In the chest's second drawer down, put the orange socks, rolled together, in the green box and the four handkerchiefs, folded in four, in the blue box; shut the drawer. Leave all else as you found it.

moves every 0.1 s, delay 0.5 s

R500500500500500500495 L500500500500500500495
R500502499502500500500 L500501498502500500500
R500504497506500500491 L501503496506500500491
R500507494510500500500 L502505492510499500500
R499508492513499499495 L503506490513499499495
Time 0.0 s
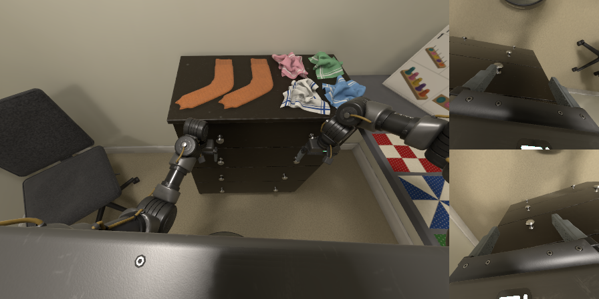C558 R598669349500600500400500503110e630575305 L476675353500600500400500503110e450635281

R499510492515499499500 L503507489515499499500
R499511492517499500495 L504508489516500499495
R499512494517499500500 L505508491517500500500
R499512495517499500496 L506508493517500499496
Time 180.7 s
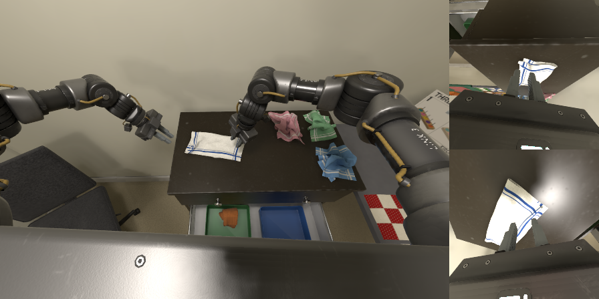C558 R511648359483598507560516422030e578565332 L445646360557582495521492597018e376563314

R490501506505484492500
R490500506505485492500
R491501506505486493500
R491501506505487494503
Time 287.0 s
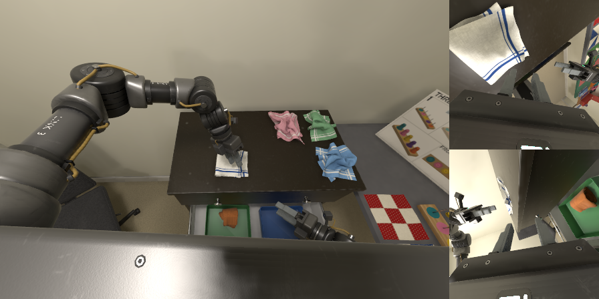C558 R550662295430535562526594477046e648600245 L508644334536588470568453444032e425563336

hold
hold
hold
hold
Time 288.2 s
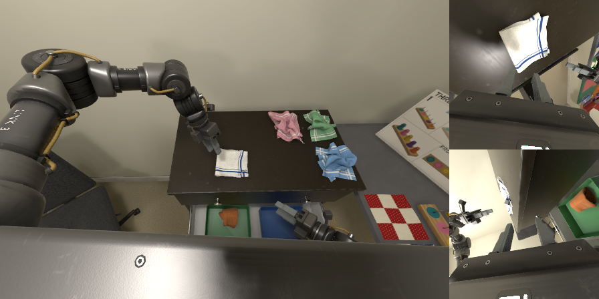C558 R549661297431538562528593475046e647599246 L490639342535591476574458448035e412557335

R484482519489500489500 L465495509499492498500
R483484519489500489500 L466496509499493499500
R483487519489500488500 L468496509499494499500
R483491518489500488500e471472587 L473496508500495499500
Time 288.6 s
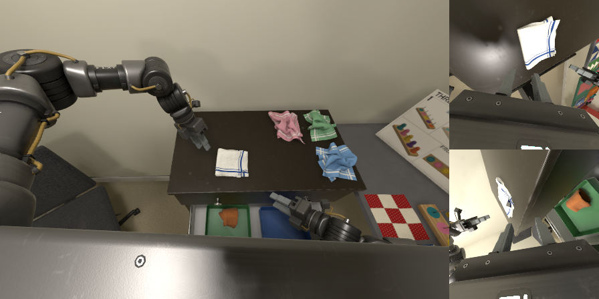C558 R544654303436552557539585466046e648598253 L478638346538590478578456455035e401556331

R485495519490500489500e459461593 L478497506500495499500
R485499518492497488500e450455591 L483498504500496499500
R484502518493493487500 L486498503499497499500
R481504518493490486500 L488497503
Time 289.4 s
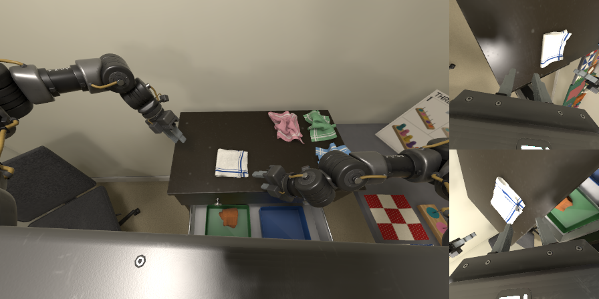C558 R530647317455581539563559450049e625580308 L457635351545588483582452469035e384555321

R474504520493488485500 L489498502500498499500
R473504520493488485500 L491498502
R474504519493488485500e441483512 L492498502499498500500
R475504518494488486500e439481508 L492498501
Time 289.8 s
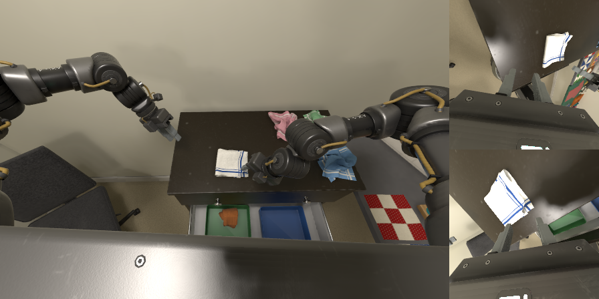C558 R520649326470592524583538458049e601566326 L452634352546587484582451471035e381554319

R477504518494489487500e442486503 L492498501
R478504517495490488500e445492500 L493498501500499499500
R479504515495491488500 L495499501e496499498
R482505513496492490500 L495500500e497498497
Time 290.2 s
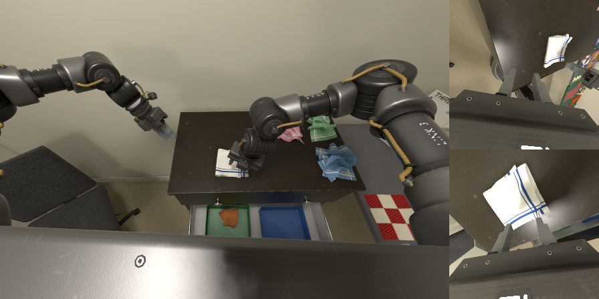C558 R510650334487599511594516470049e577559333 L448634353547587485583451474035e379554317

R484502512497493492500 L496497502500499500500e499494498
R489506509497494493500 L497500500500499500500e498499497
R492506506498496495500 L499500500e498502499
R495506504499498497500 L499499500
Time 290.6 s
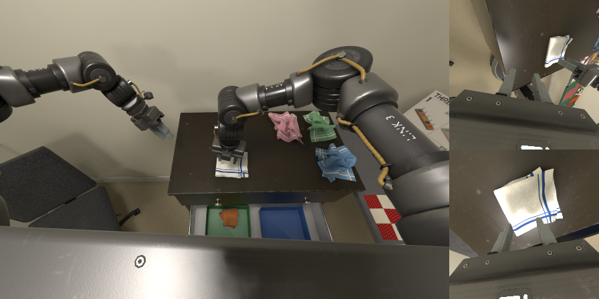C558 R502652340501600503598499482049e555554333 L446633353548587485583450475035e377553316

R498505503500499499500
R500508501
R501510500
R500511499
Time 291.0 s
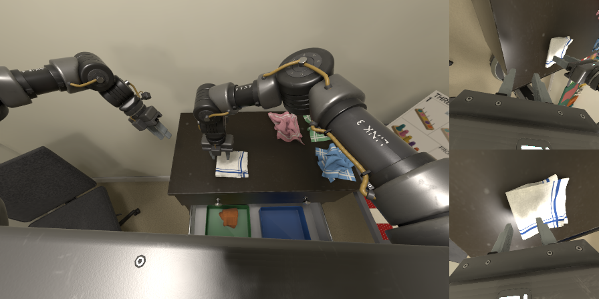C558 R497654344512599499599488491049e540555330 L444633354548586486583450475035e376553316

R500511500
R500510500
R500508500
R500505500
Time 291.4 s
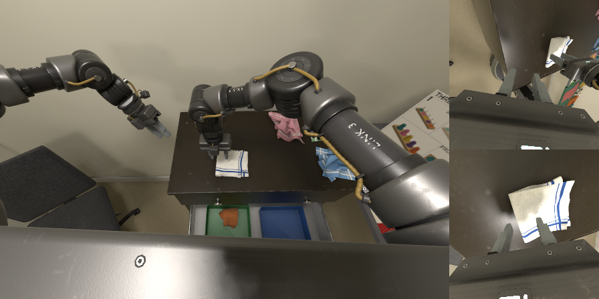C558 R496657344512599499599488491049e538557329 L444633354548586486583450475035e376553315

hold
hold
hold
R500502500
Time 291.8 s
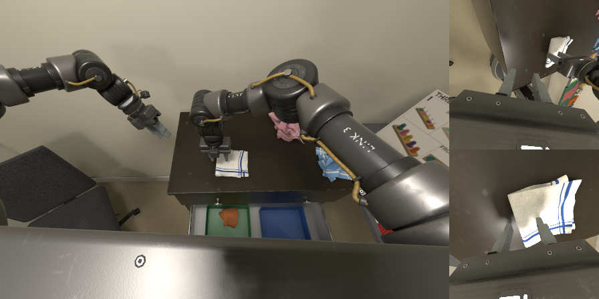C558 R496661344512599499599488491049e537560328 L444633354548586486583450475035e376553315

R500506500
R501509499
R501509499
R501506500
R500504500
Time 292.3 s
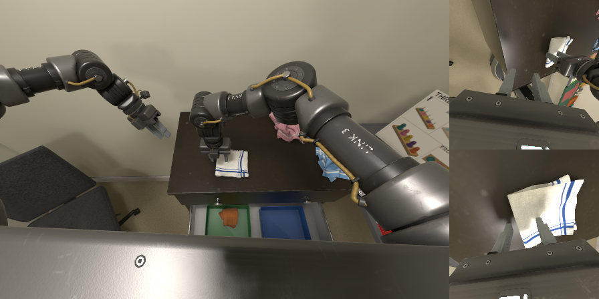C558 R496662345512599499599488491049e537561328 L444633354548586485583450475035e376553315

hold
hold
R500501500500500500460
R500501500500500500460
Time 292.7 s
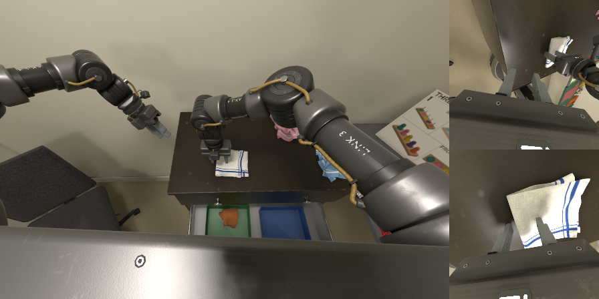C558 R496665344512599499599488491049e537563327 L444633354548586485583450475035e376553315

R501501500500500500460
R501500499500500500467
R501500499
hold
R500501500
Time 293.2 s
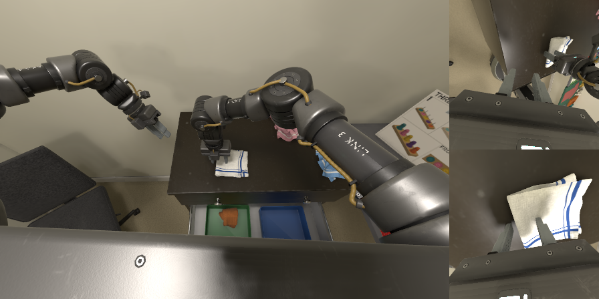C558 R496665344512599500599488491026e537564327 L444633354548586485583450475035e376553315

R500501500
R500501500
R501501500
hold
hold
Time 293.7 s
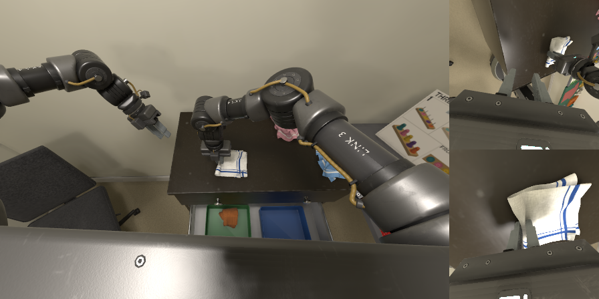C558 R496665344512599500599488491010e537564328 L444633354548586486583450475035e376553316

R500501500
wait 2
R501497500500500501500
R501494500500499502500
R502490500500499503500
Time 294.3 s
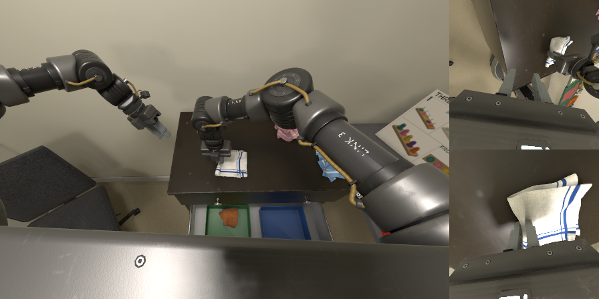C558 R496665344512599499599488491010e537564328 L444633354548586486583450475035e376553316

R502487500500499503500
R502485500500500504500
R502484499500499504500
R503484499500499504500
R503483500500499505500
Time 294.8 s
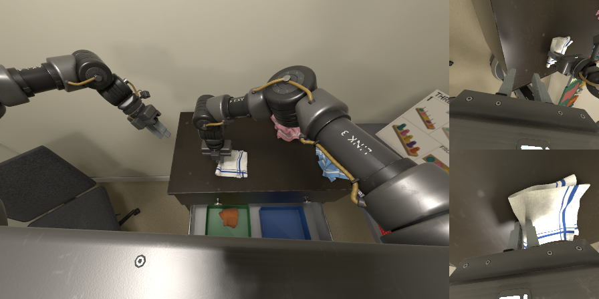C558 R497664344510600500599490492010e539562328 L444633354548586485583450475035e376553315

R504484500500499505500
R506484500500499505500
R507485499500499504500
R508484498500499504500
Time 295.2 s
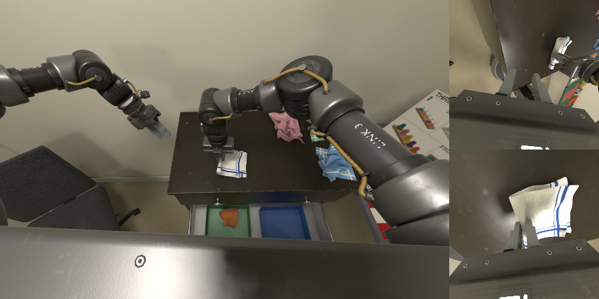C558 R498657344504600500600496493010e546558331 L444633354548586485583450475035e376553315

R509484498500498505500
R510484498500498505500
R509487498500499504500
R507490498500499503500
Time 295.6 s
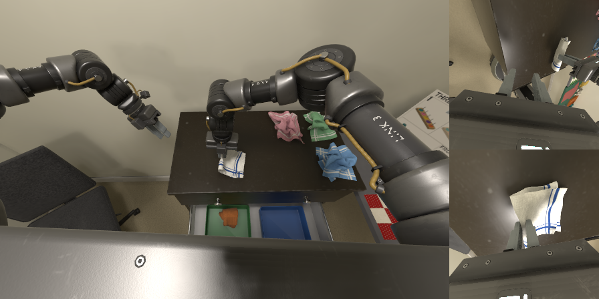C558 R500650344497600500600503495010e554554333 L444633354548586485583450475035e376553315

R504494499
hold
hold
hold
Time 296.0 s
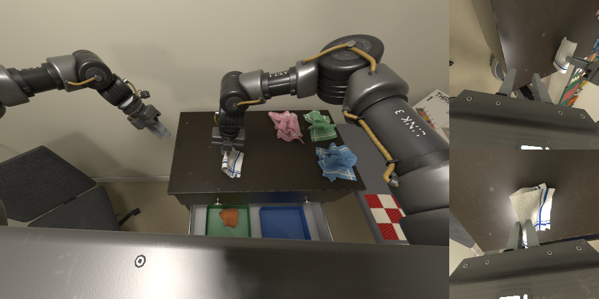C558 R503645343492600500600508497010e563550334 L444633354548586485583450475035e376553315

hold
R501493494501499504500
R502485488503499507500
R503479483504498510500
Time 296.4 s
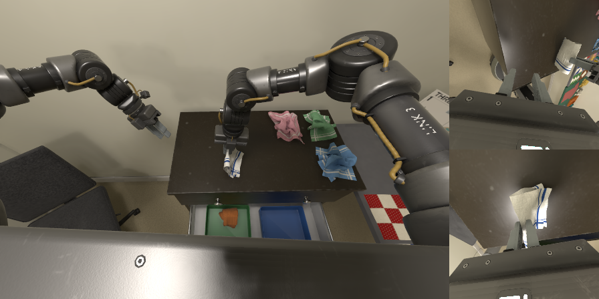C558 R504644343490600500599510497010e566549334 L444633354548586485583450475035e376553315

R503479478505498511500
R502485475504498511500e531497497
R500491472503498511500e527502496 Le500500500
R499497468502498510500
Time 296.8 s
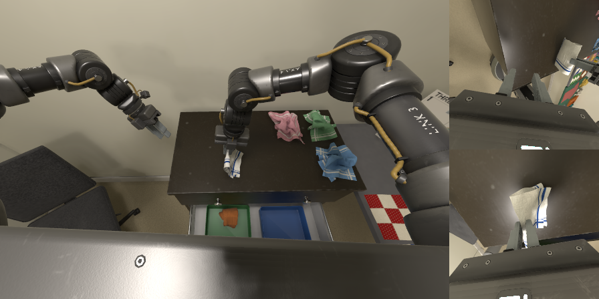C558 R505641341486599502599514498010e570548334 L444633354548586485583450475035e376553315

R499500462502498509500
R498498459501498508500
R498500457501498508500
R498501457501498507500
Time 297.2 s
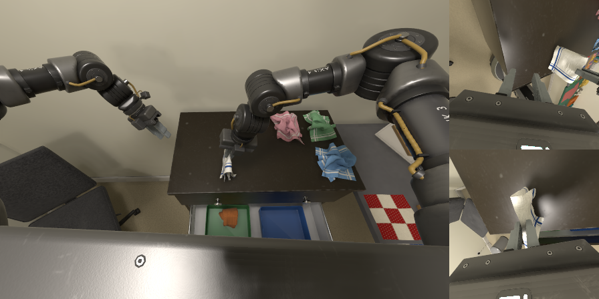C558 R505635331470595507595530503010e582547333 L444633354548586486583450475035e376552316

R499502459501499507500
R500507459500499506500
R501512458500499505500e493525500
R502517458500499505500e492532497
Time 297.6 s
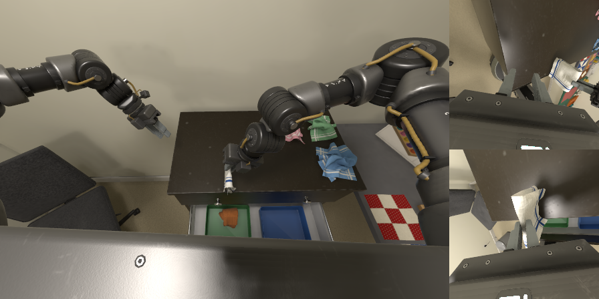C558 R504634314459591508591541506010e587552332 L444632354548586485583450475035e376553315

R503520462500500505500e498541493
R504523471500500504500e509548487
R506525481
R508529488
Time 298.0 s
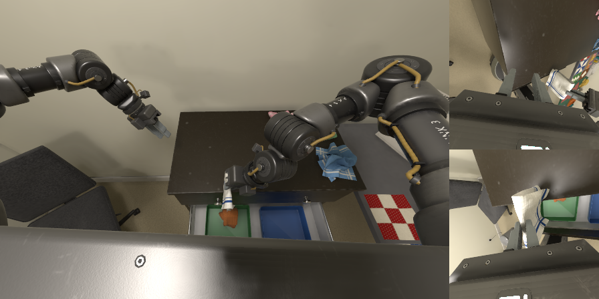C558 R505637300452587508588547507010e586561331 L444633354548586485583450475035e376553315

R509533492501500499500
R509537495501500498500
R510539496501501498500
R511541497501501498500
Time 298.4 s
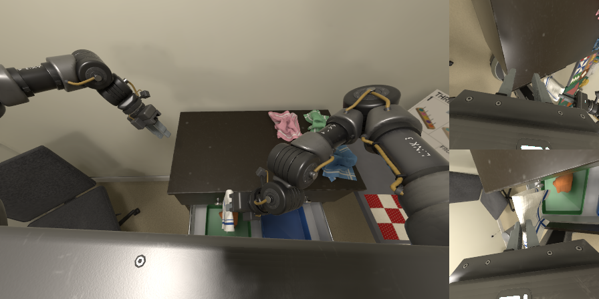C558 R506645288448585508585552508010e588578327 L444632354548586486583450475035e376553316

R513541497502500498500e534536454
R515540498502500498500e530528457
R516538499502500498500e525521462
R517536499501501497500
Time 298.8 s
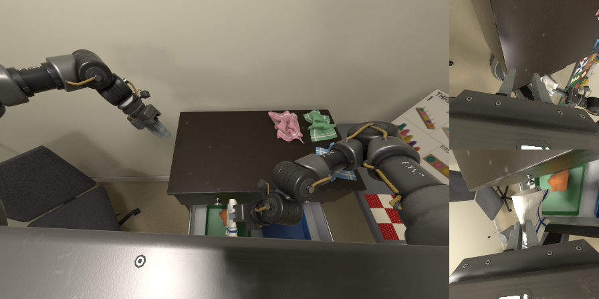C558 R510660285449586509586550508010e600597314 L444632354548586485583450475035e376553315

R518533499501501496500
R522533499501501495500
R525533499502501495500
R528532499502501495500
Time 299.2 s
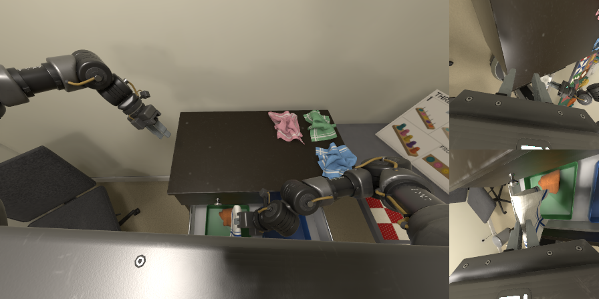C558 R515676284452587511588547509010e612609298 L444633354548586486583450475035e376553316

R531531499501501494500
R533530499501501493500
R533528499501501493500
R532525498501501494500
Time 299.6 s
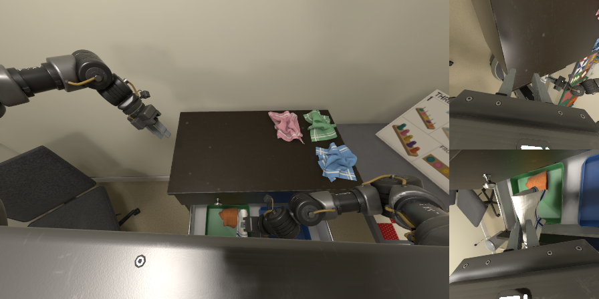C558 R524690284458590513591541508010e618613288 L444633354548586485583450475035e376553315

R532522499501501494500e510497491
R533520499502501495500e510496492
R534518499502501495500
R535517499502501495500
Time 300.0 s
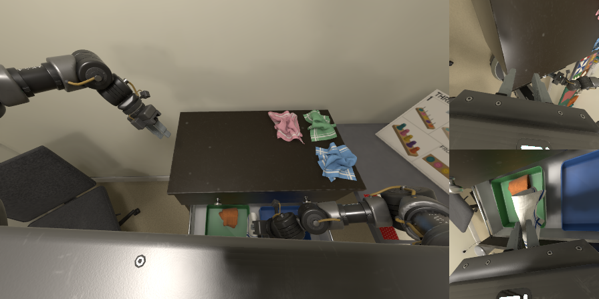C558 R536702284466593515594533508010e622614282 L444633354548586486583450475035e376553315

R537516499501501495500
R539516500502502495500
R541515499502501495500
R541514499502501496500
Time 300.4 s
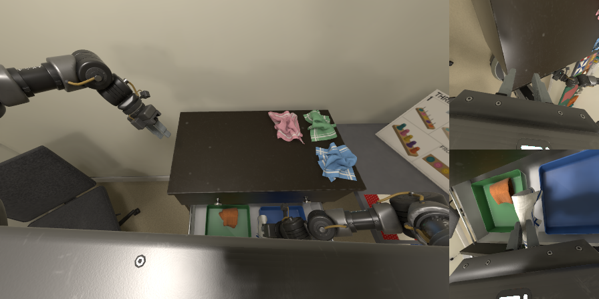C558 R549710283473595517596526507010e627612278 L444633354548586485583450475035e376553315

R542514499502501496500
R541513499501501496500
R540512499501501495500
R538510500501501496500
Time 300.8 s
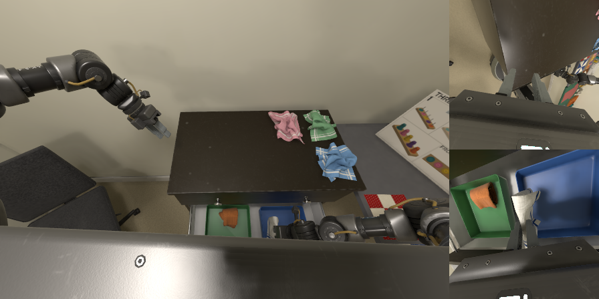C558 R564717283480596519598519506010e632610273 L444633354548586485583450475035e376553315

R536510499502501496500e506495495
R533509500502501496500
R529508500
R525507499501501497500
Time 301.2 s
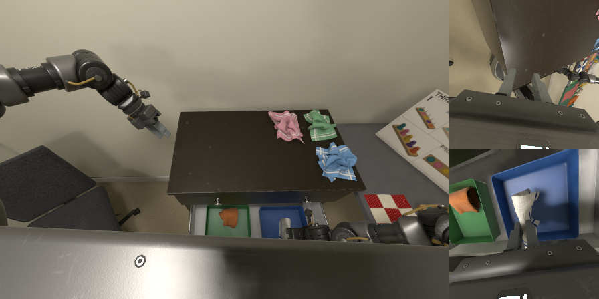C558 R581722283486597521599514505010e636607269 L444633354548586486583450475035e376553315

R521506499
R512504499
hold
hold
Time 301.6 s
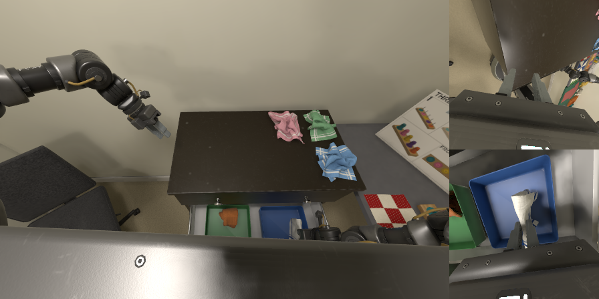C558 R594726283490597524600509504010e639605267 L444633354548586486583450475035e376553315

hold
hold
hold
hold
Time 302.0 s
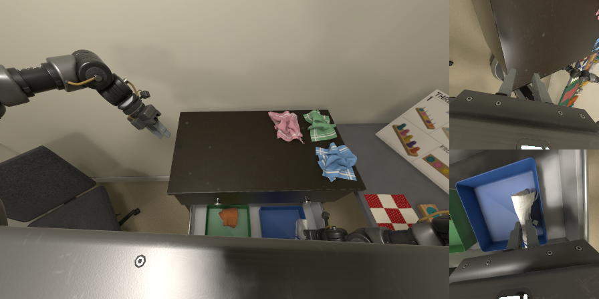C558 R600727283492597524600507504010e639605266 L444633354548586486583450475035e376553316

hold
hold
hold
hold
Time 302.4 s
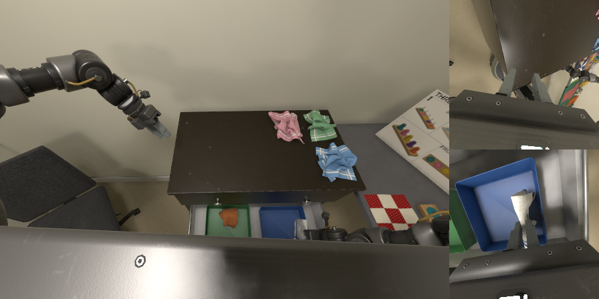C558 R600727283492597524600507504010e639605266 L444633354548586485583450475035e376553315

hold
hold
hold
hold
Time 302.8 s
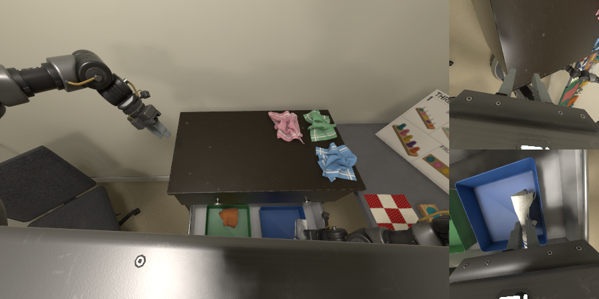C558 R600727283492597524600507504010e639605266 L444633354548586485583450475035e376553315

hold
hold
hold
hold
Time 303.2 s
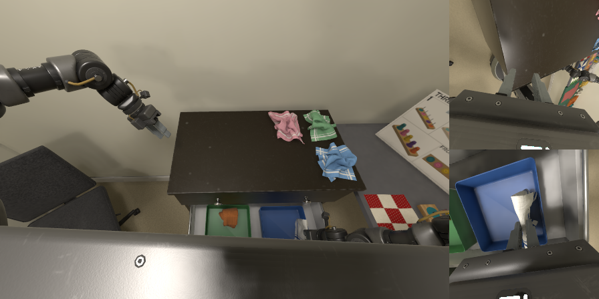C558 R600727283492597524600507504010e639605266 L444633354548586486583450475035e376553315

R502501499497500499500
R504502498495500498500
R503503499495500497500
R499504499496500497500
R493506500
R488508501499501498500
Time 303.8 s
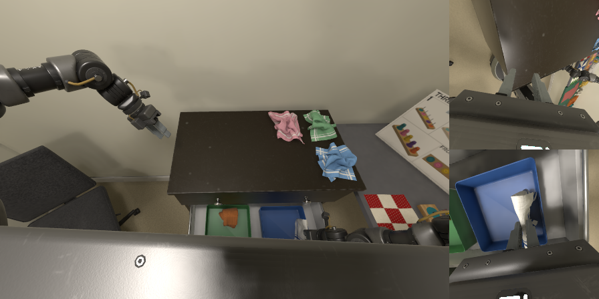C558 R600727283492597524600507504010e639605266 L444633354548586486583450475035e376553315

R487509500499501498500
R486509501499500498500
R488509500499500498500
R487510501499500498500
